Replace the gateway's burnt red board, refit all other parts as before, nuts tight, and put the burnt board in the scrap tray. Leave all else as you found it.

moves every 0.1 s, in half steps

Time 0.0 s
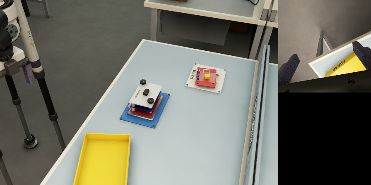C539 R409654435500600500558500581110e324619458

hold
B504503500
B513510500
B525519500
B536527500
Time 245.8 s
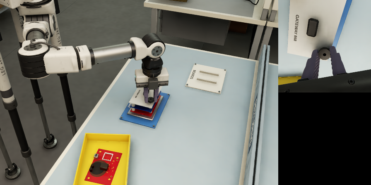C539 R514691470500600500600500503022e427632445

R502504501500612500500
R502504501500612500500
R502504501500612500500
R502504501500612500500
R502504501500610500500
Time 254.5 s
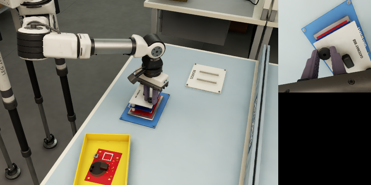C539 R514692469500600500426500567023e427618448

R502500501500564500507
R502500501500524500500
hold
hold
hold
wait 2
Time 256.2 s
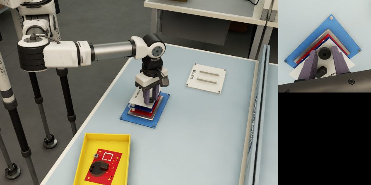C539 R514691469500600500431500428030e427627446

R500502500500392500500
R500500500500392500500
R500500500500392500500
R500500500500392500500
R498500499500392500500
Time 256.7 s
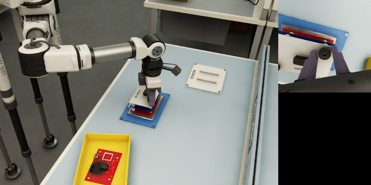C539 R514692469500600500525500403030e427631445

R498500499500392500500
R500500500502392501500
R502500501502392501500
R500500500500392500500e499518497
R500500500500392500500
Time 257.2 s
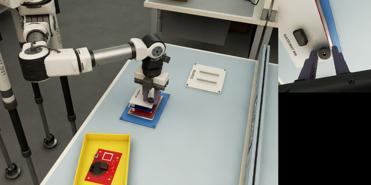C539 R514691469500600500595500469030e427635444

R500500500500392500500
R500500500500392500500
R500502500500392500500
R500502500500392500500
R500500500500392500500
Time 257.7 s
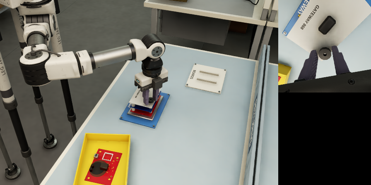C539 R514692469500600500577500564030e427638444

R500498500500392500500
R500500500500392500500
R500500500500398500470
R500500500500430500500
R500500500500466500500
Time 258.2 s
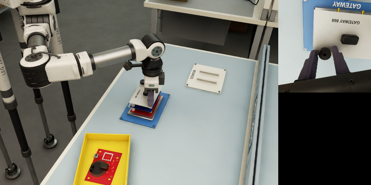C539 R514692469500600500498500600030e427639444

hold
R500500500500506500500
R500500500500546500500e498506499
R500500500500586500500
R500500500500604500500
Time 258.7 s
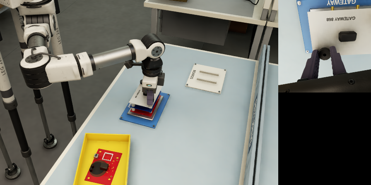C539 R514692470500600500516500599023e427640444

R501500498500608500500
R499500497500610500500
R499500497500610500500
R499500497500610500500
R499500497500610500500
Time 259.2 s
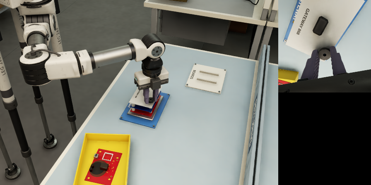C539 R514692470500600500592500539023e427637444

R499500497500610500500
R499500497500610500500
R499500497500608500500
R498500499500608500500
R498500499500610500500
